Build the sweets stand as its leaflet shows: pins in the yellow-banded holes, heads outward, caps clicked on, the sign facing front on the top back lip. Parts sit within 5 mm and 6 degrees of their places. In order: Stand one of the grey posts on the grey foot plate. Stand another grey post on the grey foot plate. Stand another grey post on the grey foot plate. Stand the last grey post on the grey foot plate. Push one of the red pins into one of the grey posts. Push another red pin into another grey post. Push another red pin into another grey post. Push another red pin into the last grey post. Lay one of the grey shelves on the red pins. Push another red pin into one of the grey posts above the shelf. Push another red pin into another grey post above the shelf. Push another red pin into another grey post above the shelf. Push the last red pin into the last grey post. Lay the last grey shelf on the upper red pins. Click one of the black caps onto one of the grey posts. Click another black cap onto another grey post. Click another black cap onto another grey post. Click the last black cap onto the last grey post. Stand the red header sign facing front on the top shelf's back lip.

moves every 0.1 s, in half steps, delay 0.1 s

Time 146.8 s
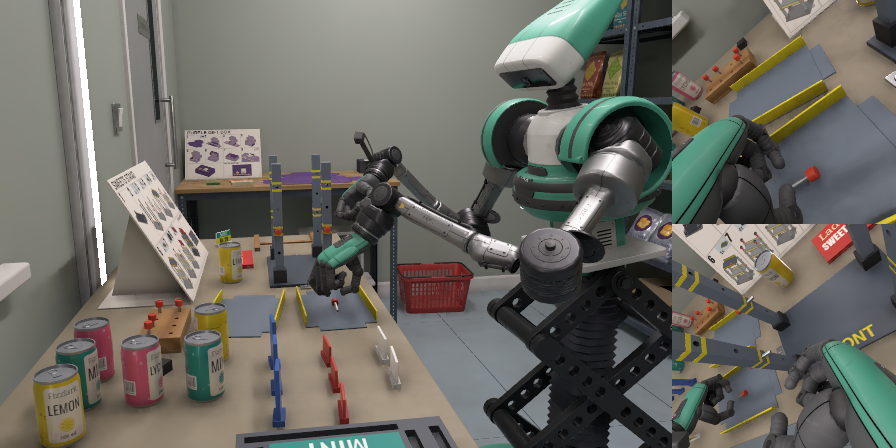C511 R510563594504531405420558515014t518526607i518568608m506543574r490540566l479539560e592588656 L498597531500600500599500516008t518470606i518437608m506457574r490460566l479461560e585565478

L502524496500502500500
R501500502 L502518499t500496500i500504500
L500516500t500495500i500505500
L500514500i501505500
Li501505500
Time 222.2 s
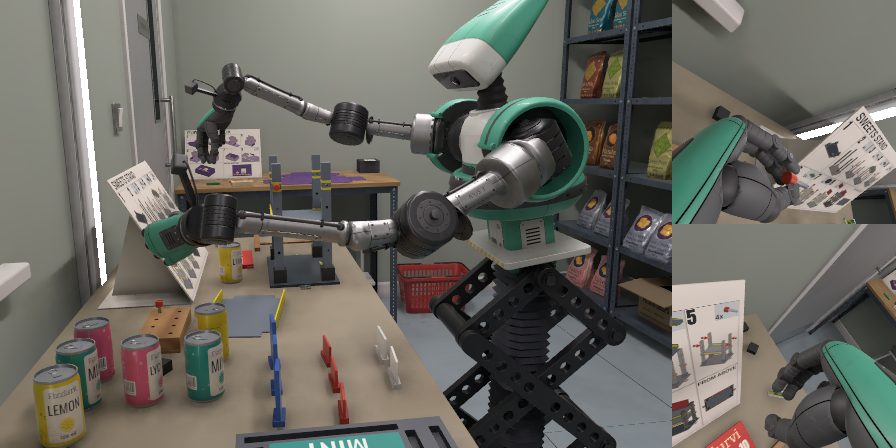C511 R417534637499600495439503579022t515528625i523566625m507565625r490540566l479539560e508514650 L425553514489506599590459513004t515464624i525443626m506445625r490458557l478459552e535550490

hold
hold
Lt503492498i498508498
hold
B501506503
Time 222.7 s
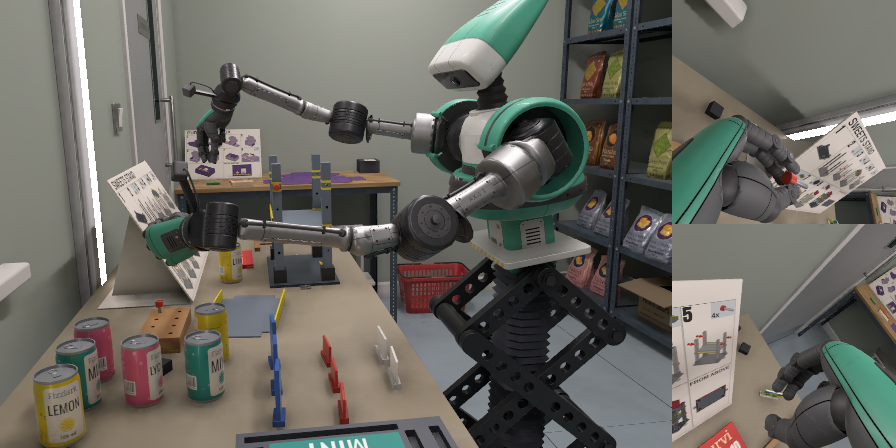C511 R417534637500600500440500580022t515528625i523566625m507565625r490540566l479539560e507513648 L425552514488499599590458511004t515464624i525443626m506445625r490458557l478459552e535552491

B503517509
B505529516
B506541522
B507551527
B508558530
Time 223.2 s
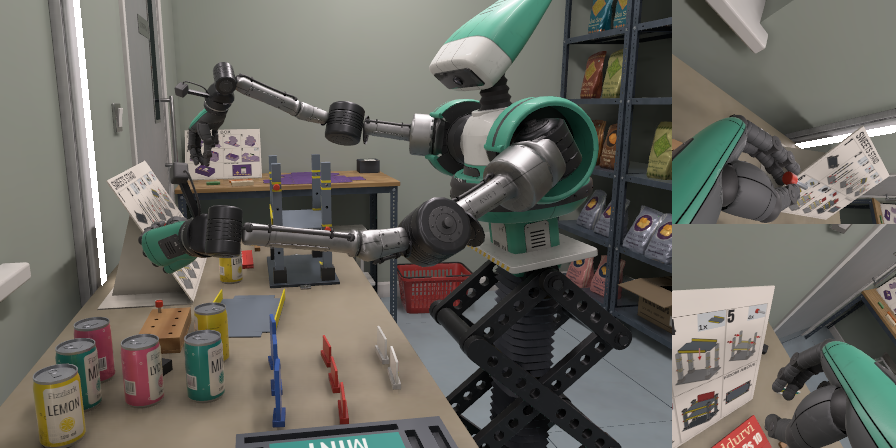C511 R415534619500600499436501577022t515528625i523566625m507565625r490540566l479539560e504513633 L427552497484500599590458515005t515464624i525444626m506445625r490458557l478459552e539552477

B508562533
R501498502 B509565535
B509566536
R502498499 B509565535
B508561533
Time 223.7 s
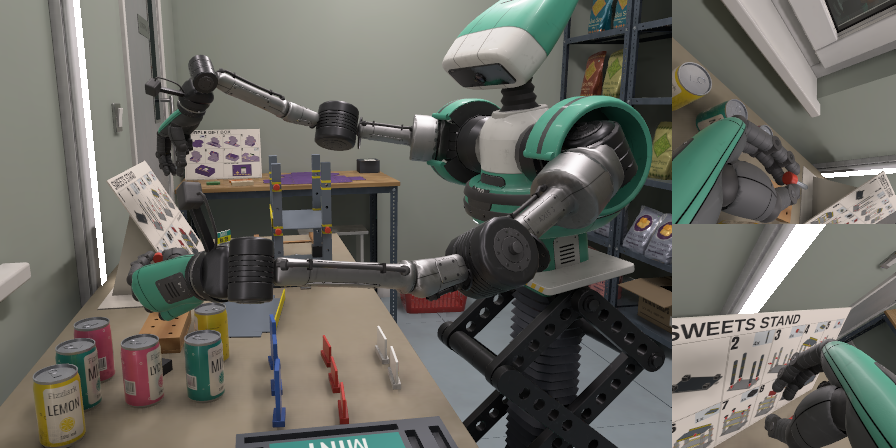C511 R412534563500600500427501569022t515528625i523566625m507565625r490540566l479539560e499513588 L440552443472500596587458525005t515464624i525444626m506445625r490458557l478459552e552552437

B507554529
B506545524
B505534519
B504523513
B502511506
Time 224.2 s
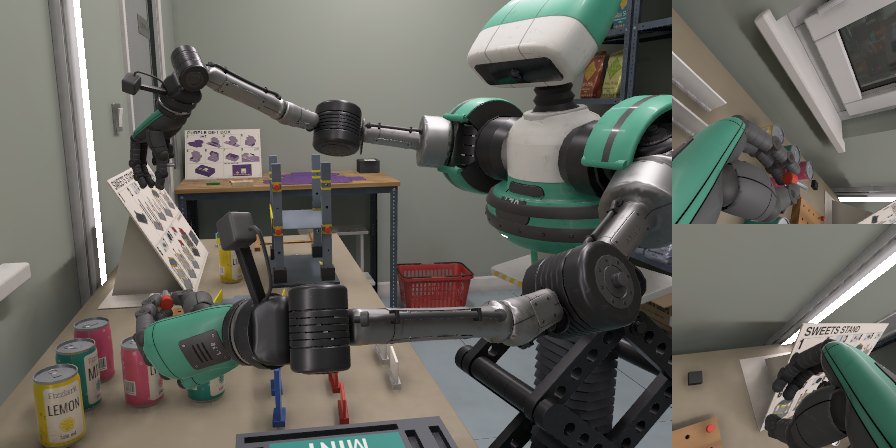C511 R416533517500600500421500561022t515528625i523566625m507565625r490540566l479539560e500513552 L455553400463499593584458534005t515464624i525444626m506445625r490458557l478459552e567552407

hold
hold
hold
hold
hold
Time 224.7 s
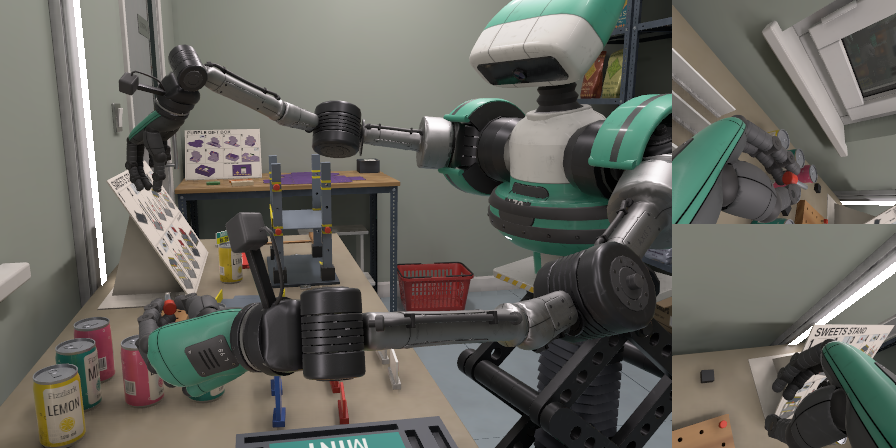C511 R416534514500600499420501561022t515528625i523566625m507565625r490540566l479539560e500513548 L456552397462500592584458535005t515464624i525444626m506445625r490458557l478459552e569552404

hold
hold
hold
R500532503
R500566503
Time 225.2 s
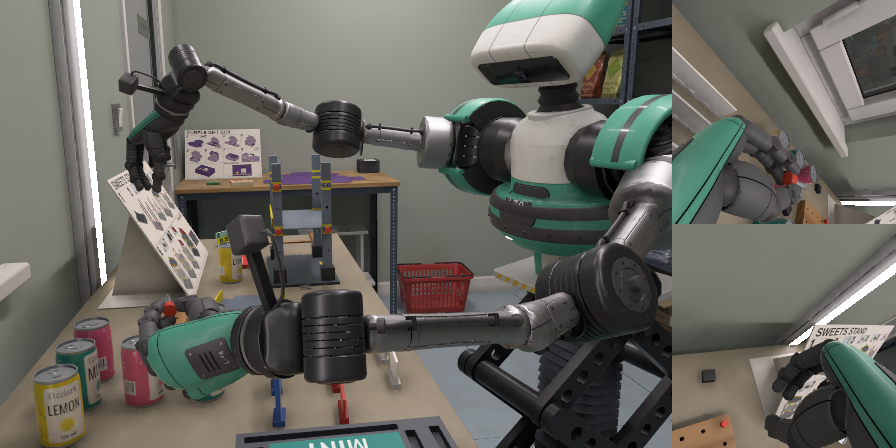C511 R416534513500600500420501561022t515528625i523566625m507565625r490540566l479539560e500513548 L457552397462500592584458535005t515464624i525444626m506445625r490458557l478459552e569552404

R497592507
R497600507
R499606508
R499604508 Lt504491497
R497600507e503540515
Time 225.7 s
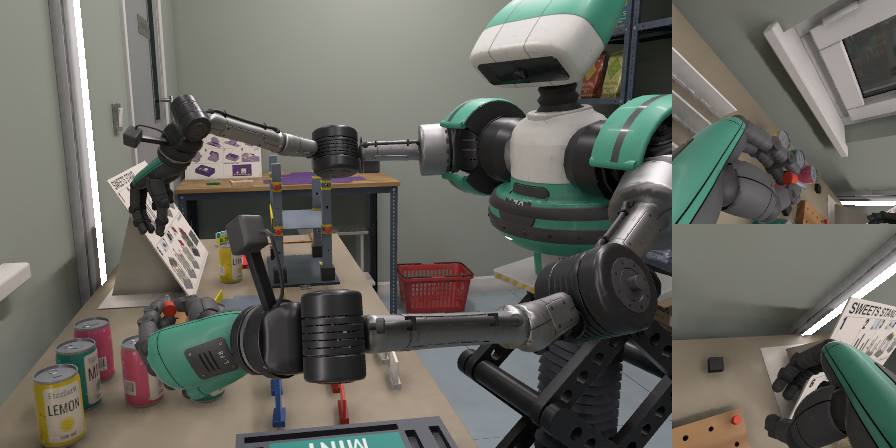C511 R416557514500600500420500561022t515528625i523566625m507565625r490540566l479539560e499526554 L457553397462500592584458535005t515464624i525444626m506445625r490458557l478459552e569552404

R497592507
R499572506
R500550503
R501524502
hold
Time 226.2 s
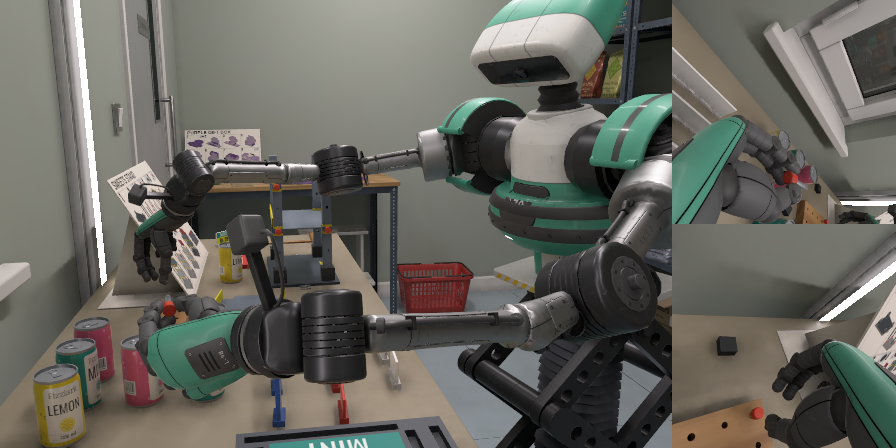C511 R415578516500600500420500561022t515528625i523566625m507565625r490540566l479539560e500535557 L457553397462500592584458535004t516464624i525443626m506445625r490458557l478459552e569551404

hold
hold
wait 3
R502496499
hold
hold
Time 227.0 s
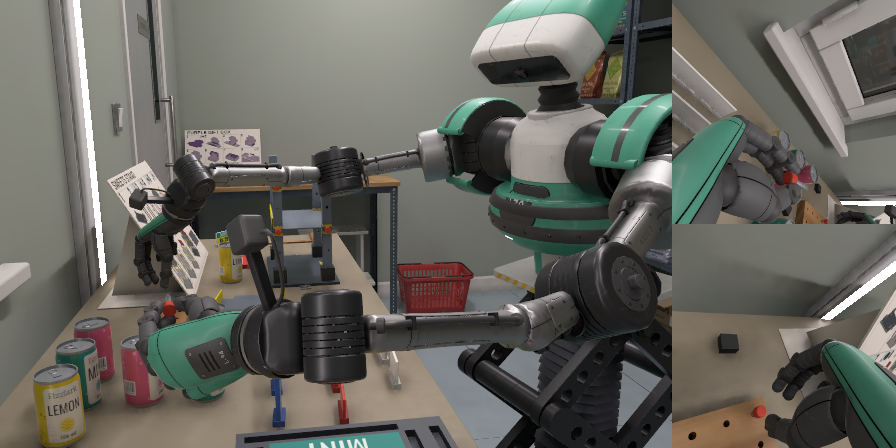C511 R415579516500600500420500561022t515528625i523566625m507565625r490540566l479539560e500535557 L457552397462500592584458535004t516464624i525443626m506445625r490458557l478459552e569551404

R500500500
hold
R500510500t500501500i500499500m500499500
R502530499
R502542499500502500500
R502540499
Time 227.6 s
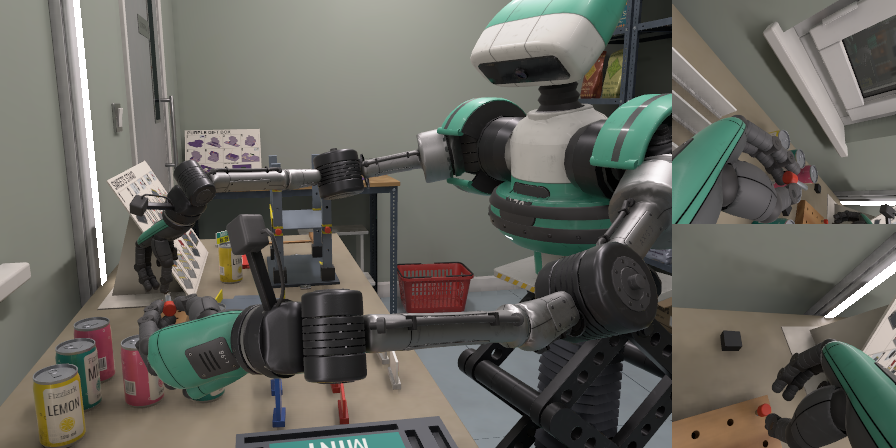C511 R415583516500600500420500561020t515529625i523565625m507564625r490540566l479539560e500536556 L457552397462500592584458535004t516464624i525443626m506445625r490458557l478459552e569551404

R500530500t500506500i500496500m500495500
R501524502
R501516502t500506500i500496500m500495500
Rt500505500i500496500m500495500 Lt502492498i497508497
R500500500t500505500i500496500m500495500
